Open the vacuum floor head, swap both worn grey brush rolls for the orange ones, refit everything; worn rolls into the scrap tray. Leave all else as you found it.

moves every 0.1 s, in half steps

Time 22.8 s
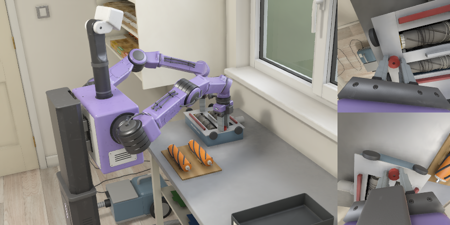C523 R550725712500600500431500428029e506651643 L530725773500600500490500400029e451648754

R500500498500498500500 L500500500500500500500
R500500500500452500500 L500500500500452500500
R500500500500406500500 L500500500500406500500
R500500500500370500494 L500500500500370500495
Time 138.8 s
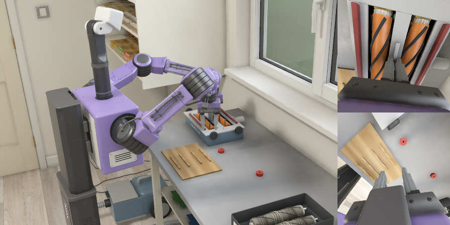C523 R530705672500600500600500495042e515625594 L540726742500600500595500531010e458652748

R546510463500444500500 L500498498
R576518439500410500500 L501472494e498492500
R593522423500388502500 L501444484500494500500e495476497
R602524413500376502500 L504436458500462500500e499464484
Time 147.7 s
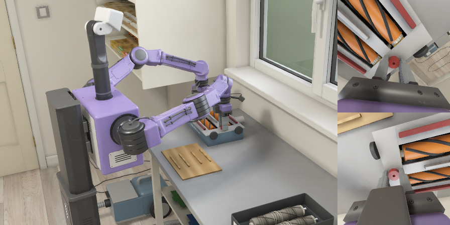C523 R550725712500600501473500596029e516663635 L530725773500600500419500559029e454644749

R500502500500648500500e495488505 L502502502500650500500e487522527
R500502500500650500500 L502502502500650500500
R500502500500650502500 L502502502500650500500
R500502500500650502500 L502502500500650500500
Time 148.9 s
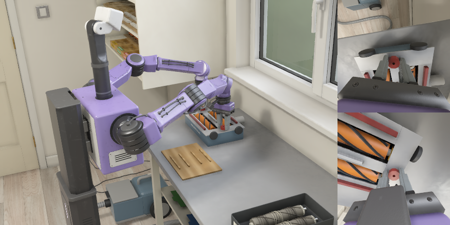C523 R550725712500600500572500430029e512655639 L530725773500600500599500489029e449655758

R500500500500650500500e491492508 L502502498498650500500
R500500500500648500500 L500502498498650500500
R500500500500648500500 L500502498500650500500
R500500500500648500500 L500502500500650500500
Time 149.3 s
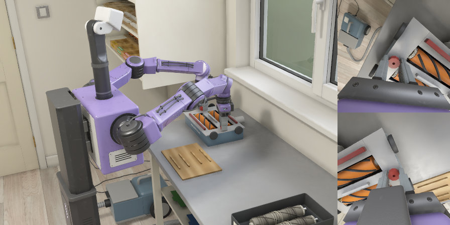C523 R550725712500600500497500400029e510654640 L530725773500600500559500419029e448658760

R500500500500650500500 L500502500500650500500e496528509
R500500500500642500500 L500502500500644500500
R500500500500602500500 L500502500500604500500
R502500500500556500500 L500502500500558500500
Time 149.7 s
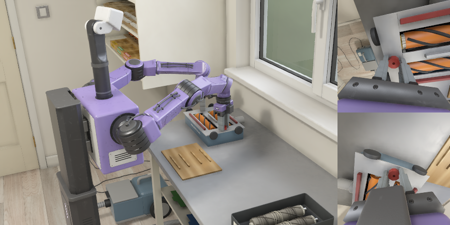C523 R550725712500600500431500427029e508652642 L530725773500600500491500400029e447662761

hold
hold
hold
hold
R500498500500494500510 L500500500500496500510
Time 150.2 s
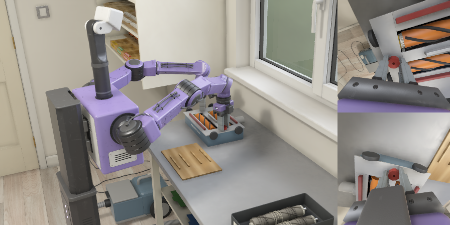C523 R550725712500600500428500430029e507652642 L530725773500600500486500401029e447662761

R500498500500482500500 L500500500500482500509
R500498500500444500500 L500498500500444500500
R500498500500404500500 L500496500500404500500
R500500500500372500500e512510488 L500498500500372500500e503484493
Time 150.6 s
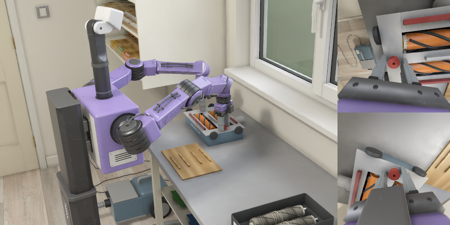C523 R550725712500600500447500415039e508652642 L530725773500600500510500401038e447661761

R500500498500358500500 L500498500500358500500
R500500498500356500500 L500500500500356500500
R500500500500354500500 L500498500500354500500
R500500500500354500500 L500498500500354500500e504478491
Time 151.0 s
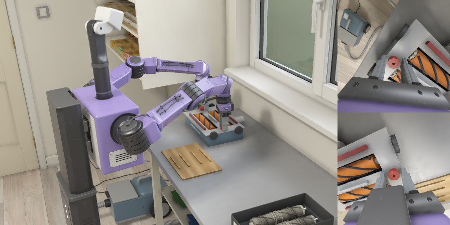C523 R550725712500600500514500401039e510653640 L530725773500600500572500430038e448657759

R500500500500354500500 L500498500500354500500
R500500500500354500500e514516489 L500500500500354500500
R500500500500354500500 L500500498500354500500
R500500500500354500500 L500500498500354500500
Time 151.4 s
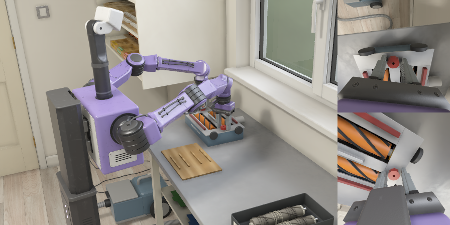C523 R550725712500600500588500452039e512656638 L530725773500600500599500515038e449654758

R500500500500354500500 L500498498500354500500e508480488
R500500500500356500500 L500498500500356500500
R500500498500356500500 L498500500500354500500
R500500500500354500500e511520492 L500500500500354500500
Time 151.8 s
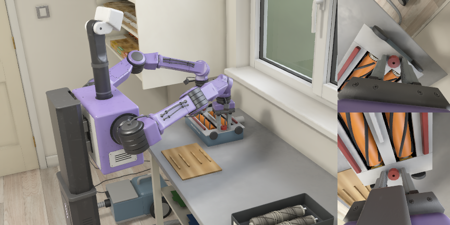C523 R550725712500600500595500531039e513658637 L530725773500600500556500583038e450650756

R500500500500354500500 L500500500500354500500
R500500500500354500500 L500498500500354500500e511480482
R500500500500354500500 L500498500500356500500
R498500500500354500500 L500500500500356500500
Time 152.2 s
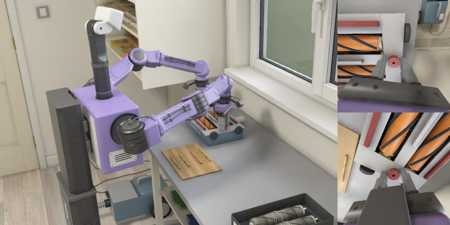C523 R550725712500600500542500591039e515661636 L530725773500600500477500597038e452646752

R498500500500354500500 L500500500500354500500
R500500500500354500500 L500500500500354500500e512484479
R500500500502354500500 L500498500500354500500
R502500500502354500500e508520490 L500500498500354500500
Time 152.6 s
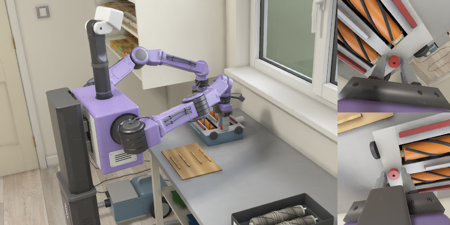C523 R550725712500600500472500596039e515663636 L530725773500600500419500558038e454643749

R500500500500354500500 L500500500500354500500
R500500498500354500500 L500498500500354500500
R500498500500362500500 L500498500500362500500
R500500500500394500500 L498500500500394500500
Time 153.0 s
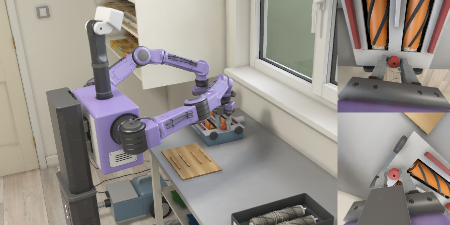C523 R550725712500600500407500536039e516666635 L530725773499600500404499471038e457641744

R500500500500434500485 L500500500500434500486
R500500500500472500500
R500500500500500500500 L500498500500502500500
R500500500500548500500 L500500500500548500500e490504514
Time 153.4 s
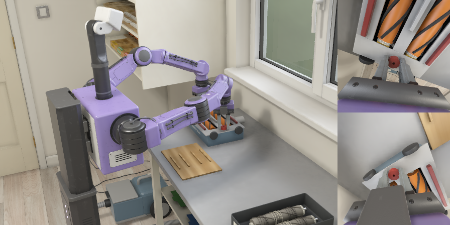C523 R550725712500600500400500508028e516666635 L530725773500600500416499445029e458640742

R500500500500594500500e500496498 L500500500500594500500
R500500500500630500494 L500500500500630500493
R500500500500644500500 L500500500500644500504
R500500500500648500500 L500498500500648500500
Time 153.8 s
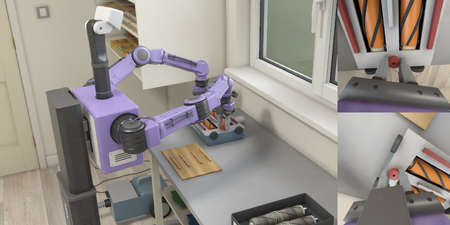C523 R550725712500600500422500563028e516665636 L530725773499600500400499502029e456642746

R500500500500648500500 L500498500500648500500e483520530
R500500500500648500500 L500498500500648500500
R500500500500648500500 L500498500498648500500
R500500500500648500500e496488503 L500498500498648500500
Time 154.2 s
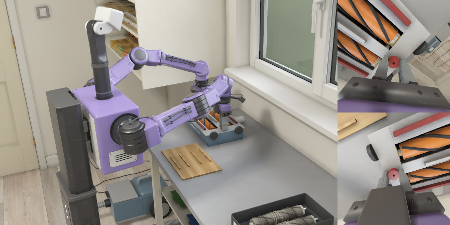C523 R550725712500600500494500600028e515662636 L530725773500600500435499576029e453645750

R500500500500648500500 L502498500498648500500
R500500500500648500500 L502498500500648500500
R500500500500648500500 L502498500500648498500e488524523
R500500500500648500500 L502498500498648498500
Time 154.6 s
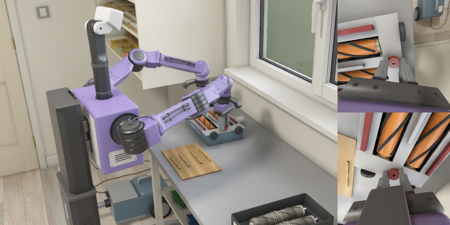C523 R550725712500600500570500571028e514659637 L530725773499600501512500599029e451648754

R500500500500648500500 L502498500498648500500
R500500500500648500500e493486505 L500498500498648500500
R500498500500650500500 L500498500498648500500
R500498500500650500500 L500498500498648500500e491526516
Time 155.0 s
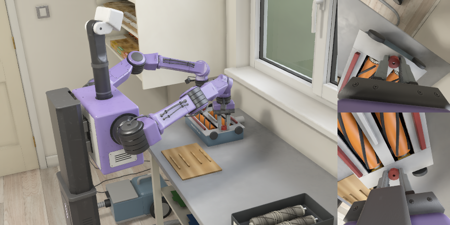C523 R550725712500600500600500496028e513657637 L530725773500600500582500558029e450652756

R500498500500648500500 L500498500498648500500
R500498500500648500500 L500498500498648500500
R500498500500648500500e491490508 L500498500500648500500
R500498500500648500500 L500498500500648500500
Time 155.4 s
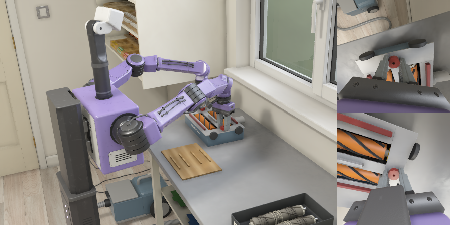C523 R550725712500600500564500423028e511654639 L530725773500600500598500478029e449656759

R500498500500648500500 L500498500500648500500e494524509
R500498500500648500500 L500498500500648500500
R502498500500648500500 L500498500500648500500
R502498500500648500500 L500498500500648500500
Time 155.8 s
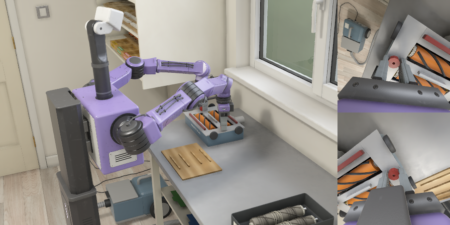C523 R550725712500600500486500401028e509653640 L530725773500600500549500413029e448659760

R502498500500642500500 L500498500500640500500e497524507
R502498500500602498500 L500498500500602500500
R502498500500558498500
L500498500500520500500
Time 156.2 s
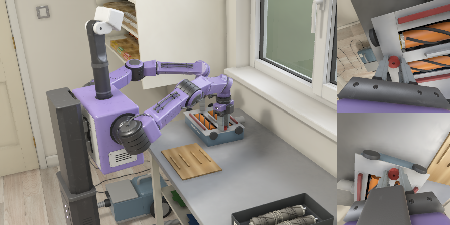C523 R550725712500600500429500429028e507652642 L530725773500600500488500401029e447662761

hold
hold
hold
R502498500500492500510 L500498500500494500510
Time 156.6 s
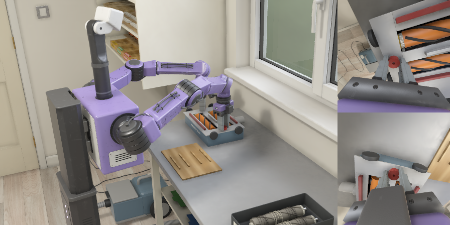C523 R550725712500600500428500431028e507652642 L530725773500600500486500401029e447662761

R500500500500480500500 L500500500500482500509
R500500500500442500500 L500500500500444500500
R498502498500404500500 L500502498500404500500
R500500498500372500500e516510487 L500500500500372500500
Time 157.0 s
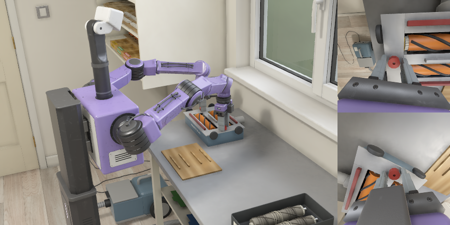C523 R550725712500600500455500411038e508652642 L530725773500600500519500402038e448661761

R500500498500358500500 L500500498500358500500
R500500500500354500500 L500498500500356500500e503482493
R500500500500354500500 L500498498500354500500
R500500500500354500500 L498500500500354500500
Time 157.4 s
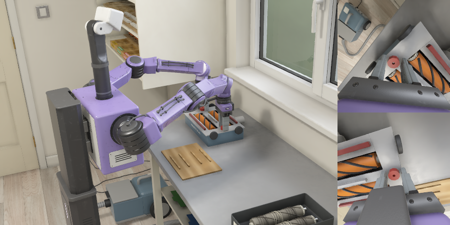C523 R550725712500600500534500406038e510654640 L530725773500600500584500446038e448658759

R500500500500354500500 L500500500500354500500
R500500500500354500500 L500500500500354500500e506480491
R500500498500354500500 L502498498500354500500
R500500498500354500500e514516489 L500500500500354500500
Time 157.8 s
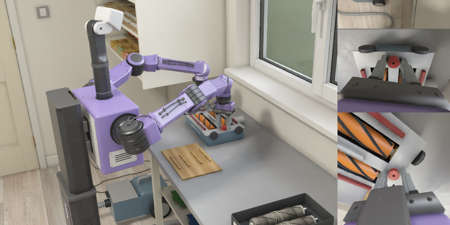C523 R550725712500600500592500461038e512656639 L530725773500600500597500526038e449654758

R498500500500354500500 L500498500500354500500
R500500500500356500500 L498500500500356500500
R500500500500356500500 L500498500500356500500e508480486
R500500500500356500500 L500500500500354500500
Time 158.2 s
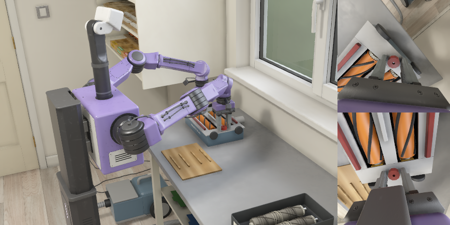C523 R550725712500600500595500531038e514658637 L530725773500600500556500583038e450650755

R500500500500354500500 L500500500500354500500
R500500500500354500500 L500500500500354500500
R500500500500354500500e511518492 L500498498500354500500e511480482
R500500500500354500500 L500498498500354500500
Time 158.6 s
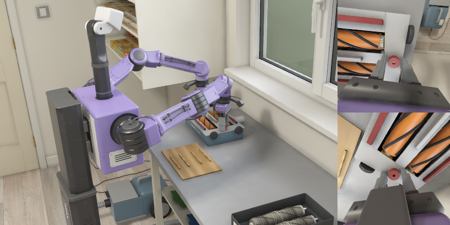C523 R550725712500600500542500591038e514660637 L530725773500600500478500597038e452647752

R500500500500354500500 L500498500500354500500
R500500500500354500500 L498500500500354500500
R500498500500354500500 L500500500500354500500
R500500500500354500500e507518495 L500498500500354500500e512486477
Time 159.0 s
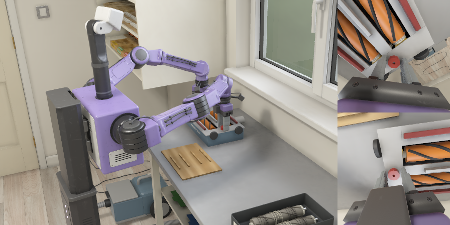C523 R550725712500600500453500588038e515663636 L530725773500600500409500540038e454643749

R500500500500354500500 L500500500500356500500
R500500500500354500500 L500498500500356500500
R500500500500362502500 L500500500500362500500
R500500500500394502500 L500498500500394500500
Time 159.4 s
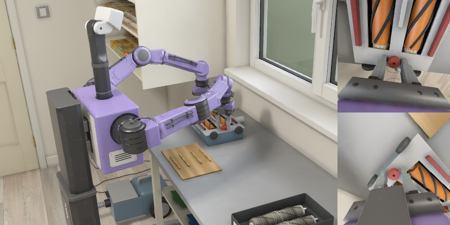C523 R550725712500600500404500527038e516666635 L530725773499600500407499462038e457641745

R500500498500434500486 L500500500500434500486
hold
R498500500500500500500 L500500500500500500500
R500500500500548500500e500500498 L500500500500546500500
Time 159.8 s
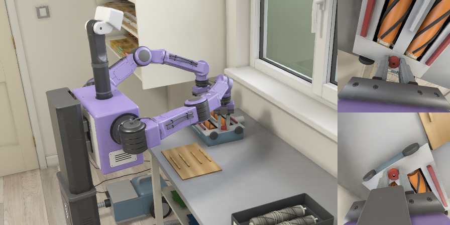C523 R550725712500600500400500508027e516666635 L530725773499600500416499445028e458641743

R500500500500594500500 L500500500500594500494
R500500500500630500495 L500500500500630498500e483512530
R500500500500644500500 L500500500500644498500
R500500500500648500500 L500500500500648498500
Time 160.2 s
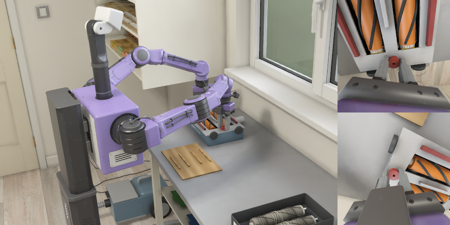C523 R550725712500600500422500563027e516665635 L530725773500600500400500502028e456642746

R500500500500648500500e496484501 L500500500500648500500
R500500500500648500500 L500500500500648500500
R500500500500648500500 L500500500500648500500e485522527
R500500500500648500500 L500500500500648500500
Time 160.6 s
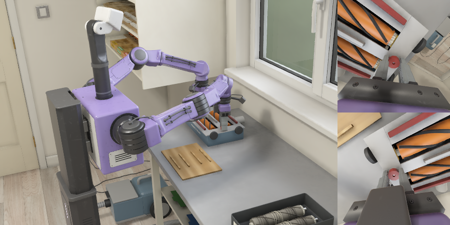C523 R550725712500600500494500600027e515662636 L530725773500600500434500575028e453645750

R500500500500648500500e496488503 L500500500500648500500
R500498500500648500500 L500500500498648500500
R500498500500648500500 L500500500498648500500
R500498500500650500500 L500498500498648500500e490528520
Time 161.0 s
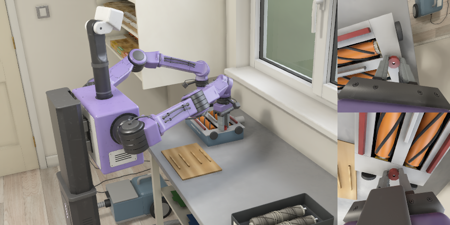C523 R550725712500600500577500564027e514660637 L530725773499600500522500598028e451648754

R500498500500650500500 L500498500500648500500
R500498500500650500500 L500498500500648500500
R500498498500648500500 L500498500500648500500
R500498498500648500500e491488506 L500498500498648500500e493526518
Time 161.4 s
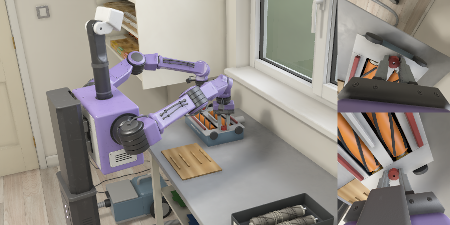C523 R550725712500600500600500495027e513657638 L530725773500600501581500558028e450652757

R500498498500648500500 L500498498498648500500
R500498498500648500500 L500498498498648500500
R500498498500648500500 L500498498498648500500
R500498498500648500500 L500498498500648500500
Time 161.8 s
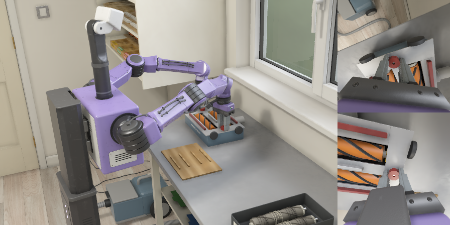C523 R550725712500600500555500417027e511654639 L530725773500600500595500469028e449656759

R500498500500648500500e490494510 L500498498500648500500e494526509
R500498500500648500500 L500498498500648500500
R500498500500648500500 L500498498500648500500
R500498500500648500500 L500498500498648500500
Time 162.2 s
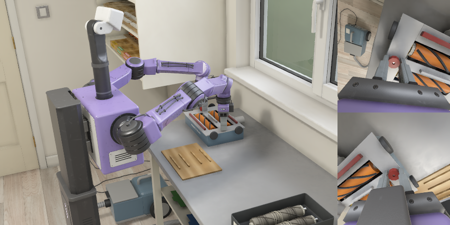C523 R550725712500600500476500403027e509653640 L530725773500600500541500409028e448660760

R500498500500642500500 L500498500498642500500
R500498500500602500500 L498498500500602500500e495516505
R500498500500558500500 L500498500500558498500
hold
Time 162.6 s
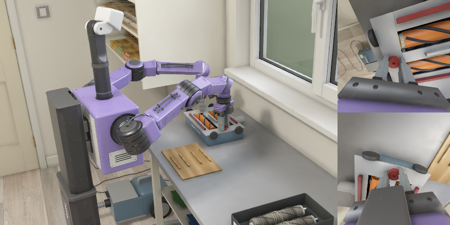C523 R550725712500600500428500430027e507652642 L530725773500600500487500401028e447662761

hold
hold
hold
R500498500500492500511 L498498500500494500510
R500500500500480500500 L498500500500480500500
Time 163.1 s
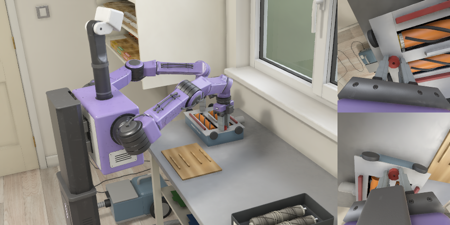C523 R550725712500600500428500431027e507652642 L530725773500600500486500401028e447663761

R500500500500442500500 L498500500500442500500
R498502498500404500500 L500502498500402500500
R500500498500372500500e516506487 L500500498500372500500e503484495
R500500498500358500500 L502500498500360500500
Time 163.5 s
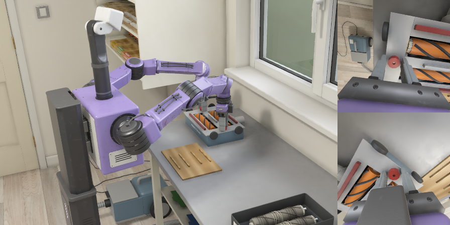C523 R550725712500600500464500407038e508653641 L530725773500600500529500404038e448660760

R500500500500354500500 L500500500500356500500
R500500500500354500500 L500500500500354500500
R500500500500354500500 L500498500500354500500e504478491
R500500500500354500500 L500498500500354500500
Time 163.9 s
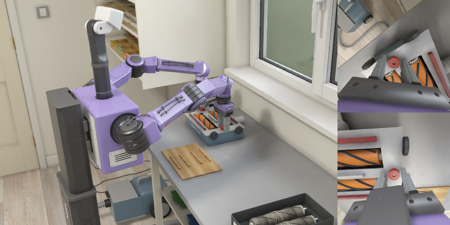C523 R550725712500600500553500415038e511654640 L530725773500600500594500465038e448657759

R500500500500354500500 L500498498500354500500
R500500498500356500500e514514489 L500500500500354500500e506480489
R500500498500356500500 L500500500500354500500
R500500500500354500500 L500500500500354500500
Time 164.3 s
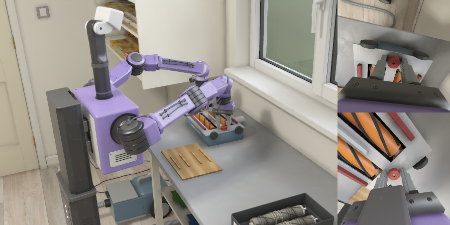C523 R550725712500600500598500480038e513657638 L530725773500600500589500545038e449653758

R500500500500354500500 L500498500500354500500e508478486
R500498500500354500500 L500498500500354500500
R498500500500354500500 L500500500500354500500
R498500500500354500500e508516490 L500500498500356500500
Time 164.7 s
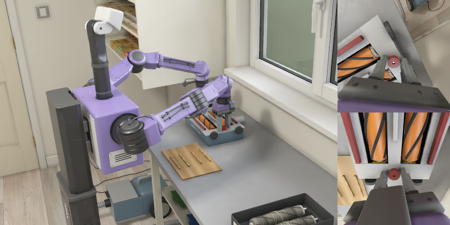C523 R550725712500600500587500550038e514659637 L530725773500600500538500593038e451649755

R500500500502354500500 L500500500500356500500
R502500500500354500500 L500498498500356500500e509482484
R500500500500354500500 L500498500500354500500
R500500500500354500500 L500498500500354500500
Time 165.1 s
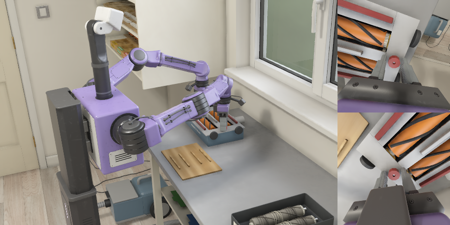C523 R550725712500600500512500599038e515662636 L530725773500600500449500586038e452646752

R498500500500356500500e507520495 L498500500500354500500
R500500500500356500500 L500500500500354500500
R500500500500356500500 L500498500500354500500
R502500500500354500500 L500500500500354500500e512486477
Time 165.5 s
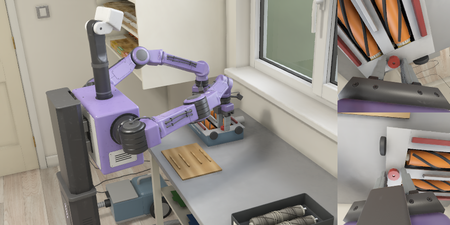C523 R550725712500600500436500577038e516664636 L530725773499600500402499521038e455643748

R500500500500354500500 L500498500500354500500
R500500500500360500500 L500500500500362500500
R500498500500394500500 L500500500500394500500
R500498498500434500486 L500500498500434500486
